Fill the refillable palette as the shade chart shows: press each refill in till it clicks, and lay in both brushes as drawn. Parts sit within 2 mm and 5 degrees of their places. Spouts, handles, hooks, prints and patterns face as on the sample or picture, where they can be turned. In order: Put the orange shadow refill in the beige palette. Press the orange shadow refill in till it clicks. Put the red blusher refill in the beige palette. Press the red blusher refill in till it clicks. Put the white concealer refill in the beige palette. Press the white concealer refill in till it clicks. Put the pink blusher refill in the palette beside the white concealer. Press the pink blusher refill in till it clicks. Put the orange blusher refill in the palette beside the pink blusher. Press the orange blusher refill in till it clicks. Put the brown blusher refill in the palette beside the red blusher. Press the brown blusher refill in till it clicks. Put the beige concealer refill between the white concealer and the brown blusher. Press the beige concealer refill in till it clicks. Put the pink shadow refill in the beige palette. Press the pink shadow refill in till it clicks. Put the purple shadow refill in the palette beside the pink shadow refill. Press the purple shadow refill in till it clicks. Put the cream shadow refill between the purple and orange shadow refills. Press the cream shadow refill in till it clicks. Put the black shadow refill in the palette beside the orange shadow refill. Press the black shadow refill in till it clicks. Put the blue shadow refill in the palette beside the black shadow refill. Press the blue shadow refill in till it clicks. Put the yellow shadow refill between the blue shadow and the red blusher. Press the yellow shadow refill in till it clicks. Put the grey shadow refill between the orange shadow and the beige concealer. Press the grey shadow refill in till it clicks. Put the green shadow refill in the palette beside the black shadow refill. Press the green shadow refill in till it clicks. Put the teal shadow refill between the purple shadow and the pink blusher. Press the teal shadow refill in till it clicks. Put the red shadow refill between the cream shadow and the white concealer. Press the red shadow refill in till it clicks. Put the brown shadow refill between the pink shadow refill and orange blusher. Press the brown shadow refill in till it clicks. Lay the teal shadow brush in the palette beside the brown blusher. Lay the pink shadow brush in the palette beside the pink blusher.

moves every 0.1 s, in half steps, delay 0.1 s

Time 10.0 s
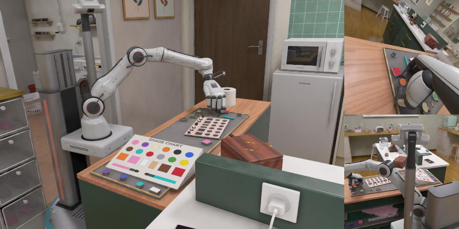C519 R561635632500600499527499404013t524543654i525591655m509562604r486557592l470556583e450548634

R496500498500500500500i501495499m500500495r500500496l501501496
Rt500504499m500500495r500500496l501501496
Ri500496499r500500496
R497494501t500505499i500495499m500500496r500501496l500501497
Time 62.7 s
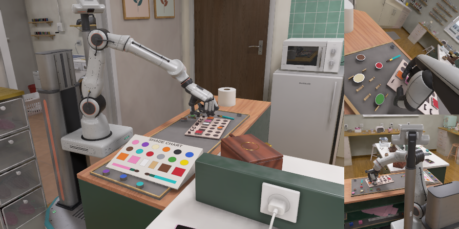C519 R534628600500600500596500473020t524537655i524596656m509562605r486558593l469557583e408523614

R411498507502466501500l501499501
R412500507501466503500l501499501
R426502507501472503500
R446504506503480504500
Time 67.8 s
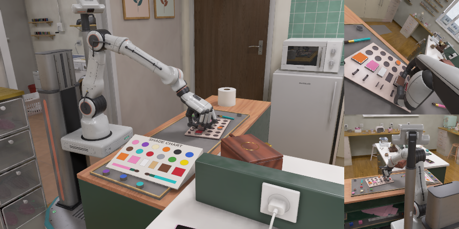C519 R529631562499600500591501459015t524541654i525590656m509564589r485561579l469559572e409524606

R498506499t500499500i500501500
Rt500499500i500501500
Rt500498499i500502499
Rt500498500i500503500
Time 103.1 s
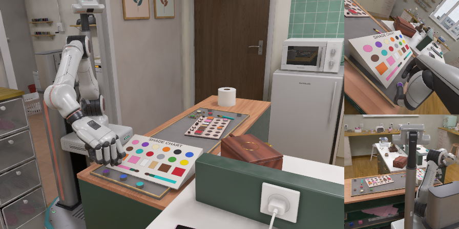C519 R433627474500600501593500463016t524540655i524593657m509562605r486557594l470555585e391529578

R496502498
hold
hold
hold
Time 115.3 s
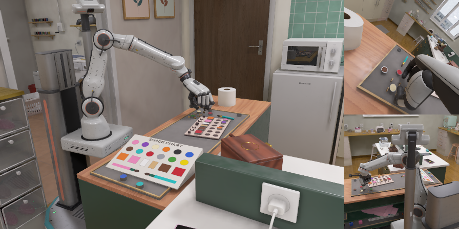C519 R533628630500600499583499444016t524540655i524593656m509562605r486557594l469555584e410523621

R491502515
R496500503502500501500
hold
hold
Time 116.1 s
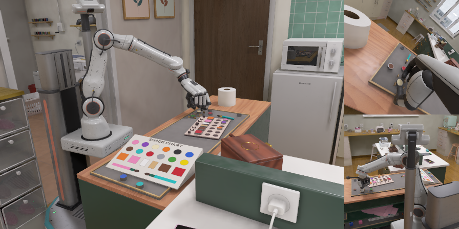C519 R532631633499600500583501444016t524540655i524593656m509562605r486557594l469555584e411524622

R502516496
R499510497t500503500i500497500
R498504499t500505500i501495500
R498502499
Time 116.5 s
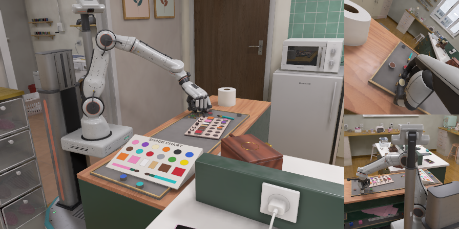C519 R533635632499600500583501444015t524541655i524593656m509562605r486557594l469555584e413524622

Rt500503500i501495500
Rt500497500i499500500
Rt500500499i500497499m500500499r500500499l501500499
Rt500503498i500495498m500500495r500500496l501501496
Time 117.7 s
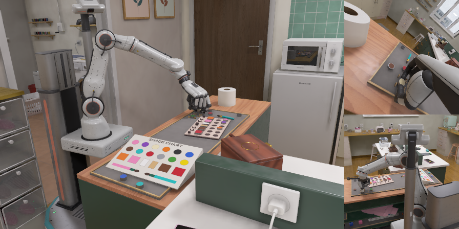C519 R533632632499600500583500444008t525544654i525586656m509562594r486558584l470558576e412524622

R519474445
R529482421m500501497r500502498l500501498
R534490405
R535494397
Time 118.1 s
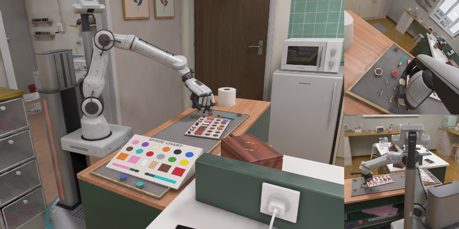C519 R538627618499600500583501444009t525545654i525586657m509563590r486559581l469559573e412524620

R535496397i501493497m500501500r500502499
R535498397498498499500
R535498397
R535498397499500497500
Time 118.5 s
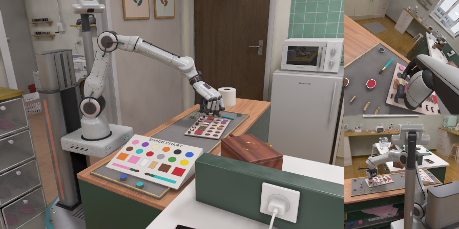C519 R547627596498600501583502445009t524545654i525586656m509564589r486561580l469560572e419526615

R534498401
R528502413
R521506432
R512508459
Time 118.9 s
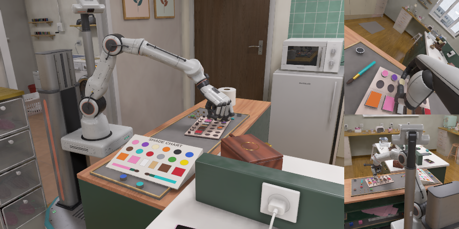C519 R554628574498600501583502445009t524545654i525586656m509564589r486561580l469560572e428530607

R506506483
hold
hold
R497498501
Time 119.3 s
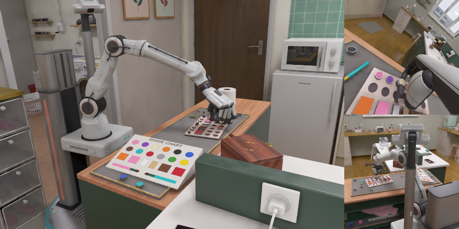C519 R555629572499600501583501444009t524545654i525586656m509564589r486561580l469560572e429531607

hold
hold
R500502500
R500508500
R500512500
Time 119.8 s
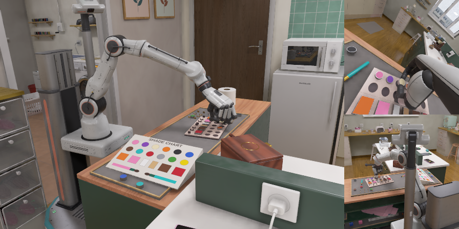C519 R555630572499600500583501444009t524545654i525586656m509564589r486561580l469560572e429531607

R499510502t501505498i501495497
R497508501t500502499i500498499
R498504499t500499500i500501500
R498502499t500499500i500501500
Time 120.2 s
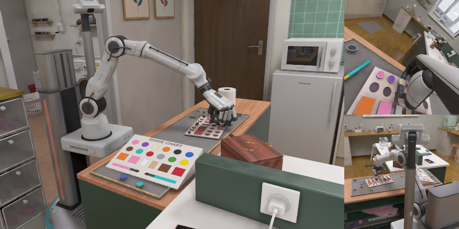C519 R556632573499600500583501444010t525544654i525587656m509564589r486561580l469560572e430532607

Rt500498500i500502500
Rt500498500i500503500
R498496499t500497500i500503501
R498486499i499503501
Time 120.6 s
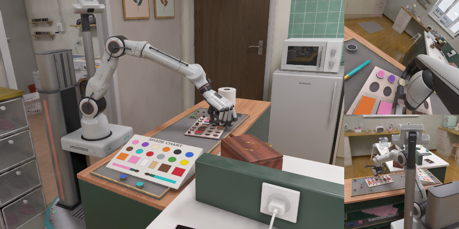C519 R556633572499600500583501444013t524542654i525588656m509564589r486561580l469560572e430532607

R496474498t500505500i500498500m500498516r500496514l501496512
R496474500t500507500i500495500
R498484499
R499492497t500503500i501495500
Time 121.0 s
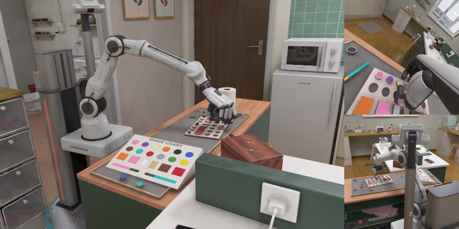C519 R555629572499600500583501444009t524545654i525588657m509561602r486557591l470556582e429531607

Ri501495500
Rt500501500i501495500
Rt500503500i500495500
R498500499t500504500i500495500
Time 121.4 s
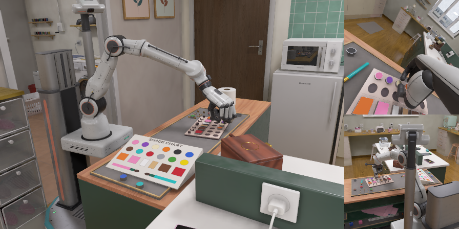C519 R556628572499600500583501444003t525548654i526582657m509562605r486557594l470556584e429531607

R498504499t500504500i501495500
R496506498t500504500i501495500
R498506499t500504500
R498506499t500504500i500497500
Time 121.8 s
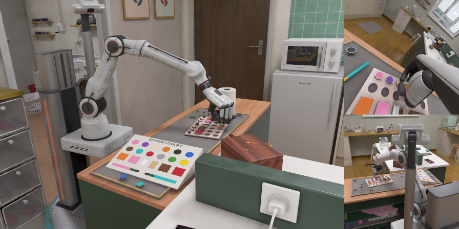C519 R555629572499600500583501444000t525552655i527576657m509562605r486557594l470556584e429531607

R497510501t500504500
R497514501t500504500
R497520501t500500499i500499500
R496524500t500502499i500497499m500500499r500500499l501500499
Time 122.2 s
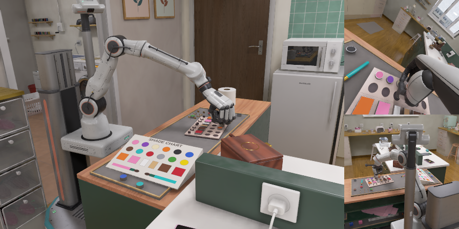C519 R556630572500600500583500444000t525556655i527574657m509562605r486557594l470556584e430531607

R496528500t501505498i501495498m500500495r500500496l501500496
R495528502t501508497i501493497
Rm500500495r500500496l501501496
Ri501494498m500500496r500500496l501501496
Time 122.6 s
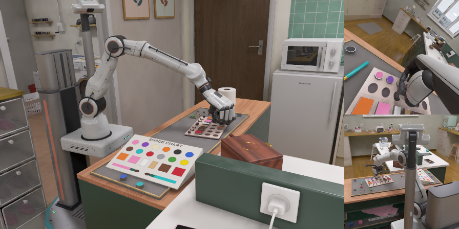C519 R556631572501600500583500444000t525556653i527573655m509562601r486557590l470556581e430532606

Rm500500496r500500496
Rm500500496r500501496l500501497
R495518502m500500496r500501496l500501497
R495510502t501506499
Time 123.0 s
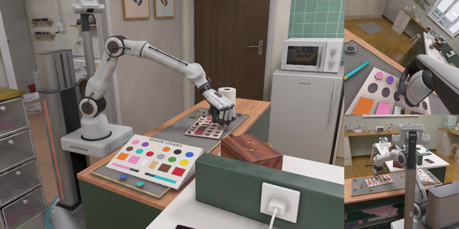C519 R556631572501600500583500444000t525556653i527573654m510562596r486557586l470557577e430532606

R495498502t500501500i499500500m500500501r499500501l501499501
R496486505t500491501i498512501m499500503r499499506l501498506
R503482512t500484503i498515501m499500511r500499505l500499505
R517482526t500485502i498516501l500499503
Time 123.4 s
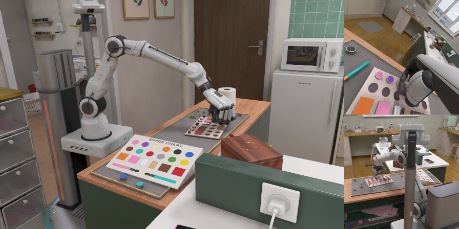C519 R556630572499600501583501444000t524555654i527576655m509562595r486557586l470556577e430532607

R532492548i499510501m500500507r500500503l500500503
R547496569
R556498582t500499499r500500503
R559498585t500500499r500500503l500500502
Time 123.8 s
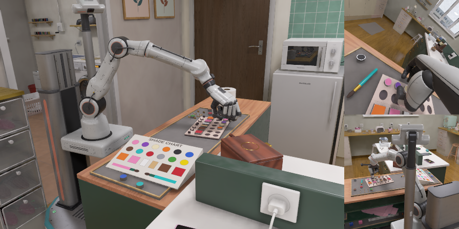C519 R563628582499600500583501444016t524540655i525592657m509562605r486557591l470556582e434534609

R560498588
R558498587
R556500582l501500501
R552500573501502498500
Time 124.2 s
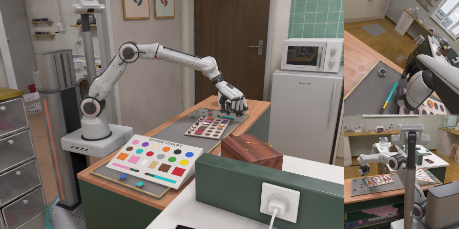C519 R576628601499600500583501444016t524540654i525592657m509562605r486557594l469556584e445541616

R538500555
R522500533
R508498515
hold
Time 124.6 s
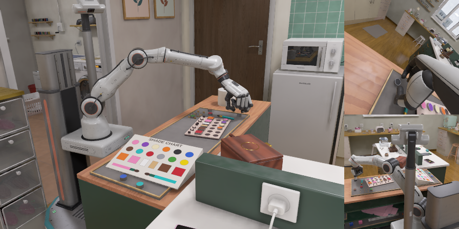C519 R585629614499600500582501443016t524540654i525592657m509562605r486557594l470556585e453549621

R498498499
hold
R499500497
R500506496
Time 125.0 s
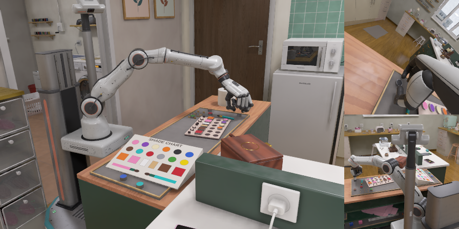C519 R586629614499600500583501444016t524540654i525592657m509562605r486557594l470556585e453550621

R502516496
R502522496
R503522495
R502516496
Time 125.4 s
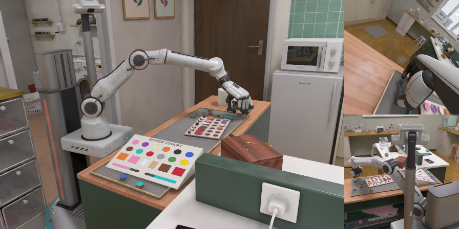C519 R587632614499600500583501444016t524540654i525592657m509562605r486557594l470556585e454551621

R498510499t500503500i500497500
R497504501t500505500i500495500
hold
Rt500503500i500495500
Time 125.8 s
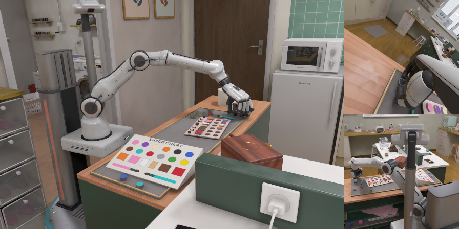C519 R587635613499600500583501444013t524543654i525591657m509562605r486557594l470556585e455552620

Rt500502500i501495500
Rt500499499i500498499
Rt501502498i501496498m500500497r500501497l500500497
R497498501t501505497i501494497m500500495r500500496l501500496
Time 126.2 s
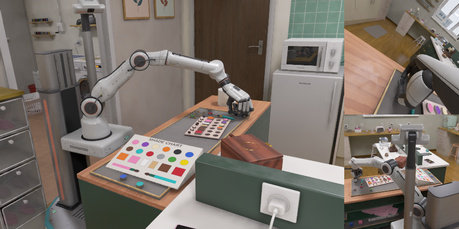C519 R587635613500600500582500443010t524544655i525589657m509562605r486557594l470556585e455552620

R496490498r500500496
R490478489t500507498i501493498m500500495r500500496l501501496
R481468475m500500496r500500496
R468468456m500500496r500500496l501501497
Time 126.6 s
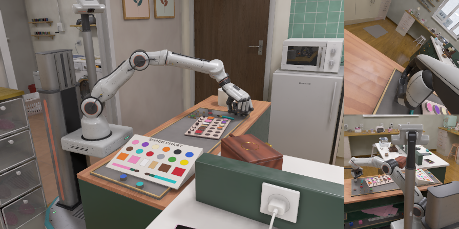C519 R586634613499600500582501443008t525545653i525587656m509562600r486557589l470556580e454551620

R457474437m500500496r500501496l500501497
R450480423m500500496r499501496l500501497
R446486422m500500496r499501496l500501497
R446494422t501507498m500501496r499501496l500501497
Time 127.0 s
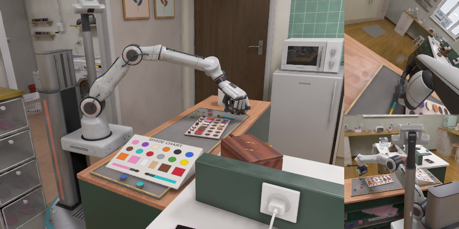C519 R578628600500600500583500444008t524545654i525587656m509562594r486558584l470558576e446542615

R446498422
R444498421m500502498r500502498l500501498
R444496421
R445496419
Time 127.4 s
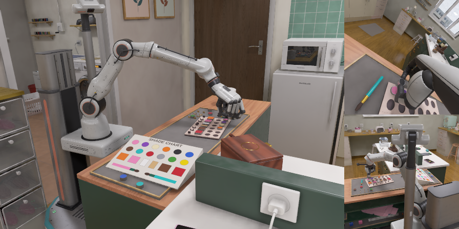C519 R567628583500600501583501444008t524545654i525587656m509563590r486559580l469559573e437536609

R447498420m500500499r499502499
R446498422499498502500
R447500424
R454502434
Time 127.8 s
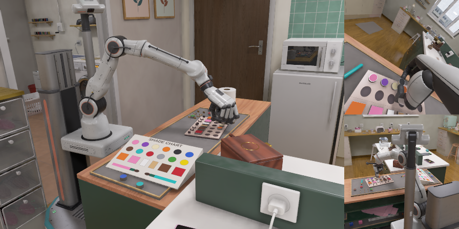C519 R555628566499600501583501444009t524545654i525587656m509564589r485561579l469559572e429531605

R463506447
R477504469
R489504486
R497502496
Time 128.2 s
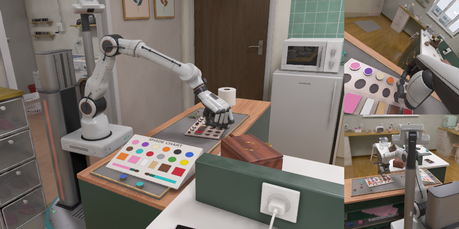C519 R548629554499600501583501445009t524545654i525587656m509564589r485561579l469559572e425530602

hold
hold
hold
hold
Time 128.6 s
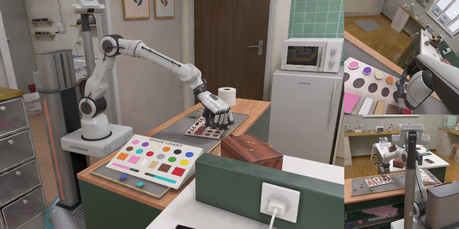C519 R547629554499600500583501444009t524545654i525587656m509564589r485561579l469559572e426530602

hold
R499498502
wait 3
R496504498
R496508498
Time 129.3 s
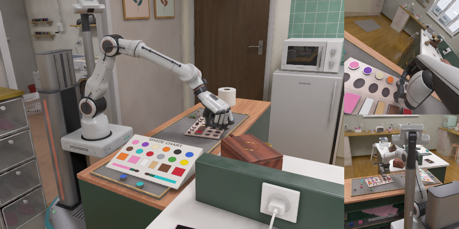C519 R548629554499600500583501444009t524545654i525587656m509564589r485561579l469559572e426530602

R496512498
R498510499t502505499i501495498
R498508499t500502499i500498499
R498504499t500499500i500501500
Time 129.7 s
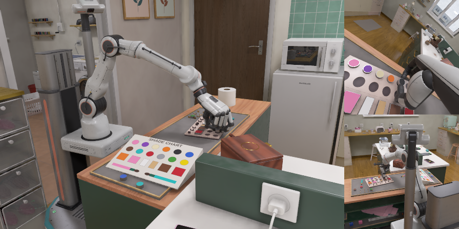C519 R547632554499600500583501444009t524545654i525587656m509564589r485561579l469559572e426530601

Ri500501500
Rt500498500i500502500
Rt500498500i500503500
R498496499t500497499
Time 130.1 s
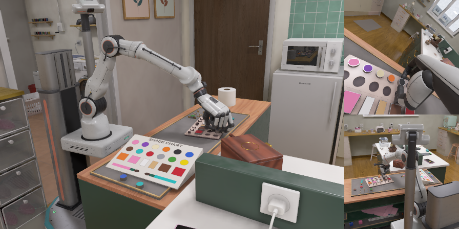C519 R547632554499600500583501444011t524543654i525588656m509564589r485561579l469559572e427531601

R498486499t500498500i500503501
R497474501t500505501i499498501m500498517r501496515l501496513
R497474501t500507501i500496500
R498484499i500495500
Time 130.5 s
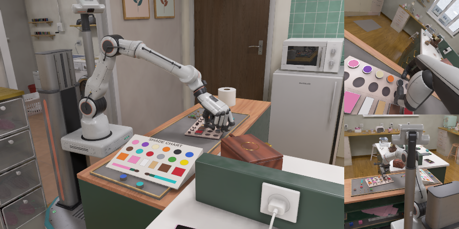C519 R547630554499600500583501444014t524542654i525591657m509563592r486559582l469558575e426530601

R498494499t500503500i501495500
R500496500i500495500
Rt500502500i500494500
R497500501t500503500i500494500
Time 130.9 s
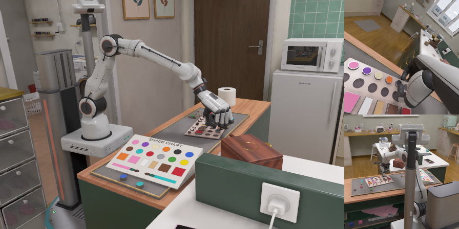C519 R547628554499600500583501444004t524548655i525585657m509562605r486557594l470555585e425530602

R497502501t500504500i501494500
R498502499t500504500i501494500
R498504499t500504500i501494500
R498506499t500504500
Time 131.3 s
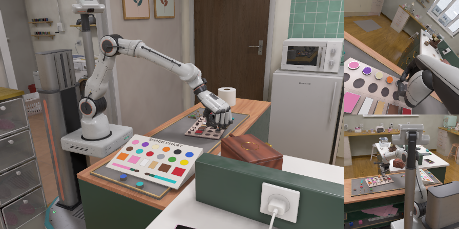C519 R547629554499600500583501444000t524552655i526578657m509562605r486557594l470555585e425530602

R497508501t500504499i500498499
R497512501t500505499
R498514499t500500499i500499499
R498518499t500501499i500497499m500500498r500500498l501500498
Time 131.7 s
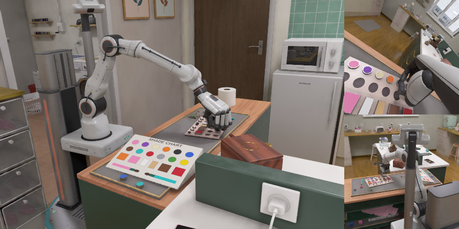C519 R548630554499600500583501444000t524556655i527574656m509562605r486557594l470555585e426530601

R497522501500500500500t501503498i501495499m500500496r500500496l501500496
R495528502t501507498i501494498m500499495r500500496
R495528502t501507498i501494498m500500495r500500496l501501496
Rm500500495r500500496l501501496
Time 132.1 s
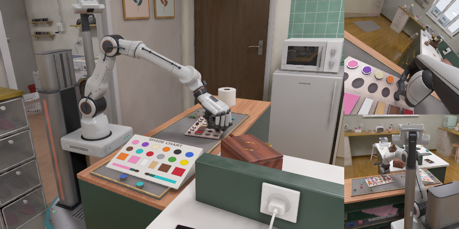C519 R548631553501600500583500444000t524556653i527572655m509562602r486557591l470555582e426530601

Rm500500496r499500496
Rm500500496r499501496l500501497
R495524502m500500496r500501496l500501497
R495512502m500500496r500501496l500501497
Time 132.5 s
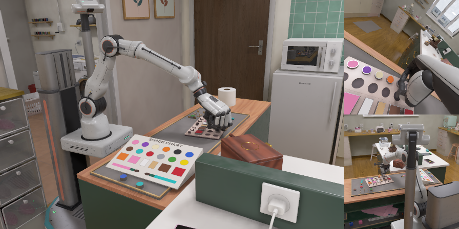C519 R548631553501600500583500444000t524556653i527572654m510562596r486557586l470557577e426530601

R493498501
R485486495t501501499i500501500m500500501r500500501l501500501
R475474484t500491502i498512501m499500503r500499503l501497504
R461476466t500485501i498515500m499500510r500499509l501498508
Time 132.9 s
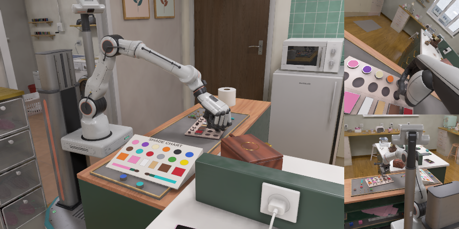C519 R547630553499600501583501444000t524556654i527573656m510562593r486558583l470558575e425530601

R446486450t500485502i498516501m499501507l500500505
R435492441t500491501i499510501m500501506l500500505
R431486439t500497500m500500503r500500503
R431480439m500500503r499501502l500500502
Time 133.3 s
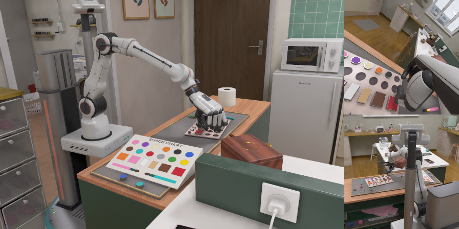C519 R536627543500600500583501444014t524541655i525591656m509562602r486556591l470556582e418527600

R431474439m500500503l500500501
R433470440m500500502
R431468439
R431466439
